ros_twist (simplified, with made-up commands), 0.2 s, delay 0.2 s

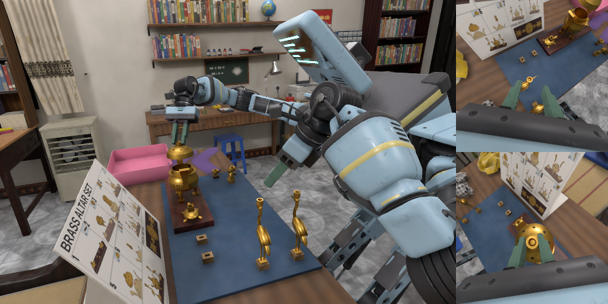R 611 -268 258, 29 50 -82, 87 -50 0, 24. L 446 134 266, 40 -40 -82, -71 -71 0, 40. Base. Camera 695 637 533, -26 -90 -34, -95 29 -5

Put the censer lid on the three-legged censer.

right_twist: {linear: {x: 0.001, y: -0.004, z: -0.043}, angular: {x: 0.00, y: 0.00, z: 0.00}}
right_gripper: {position: 0.000}
left_twist: {linear: {x: 0.000, y: 0.000, z: 0.000}, angular: {x: 0.00, y: 0.00, z: 0.00}}
left_gripper: {position: 0.040}
cmd_vel: {linear: {x: 0.000, y: 0.000}, angular: {z: 0.00}}
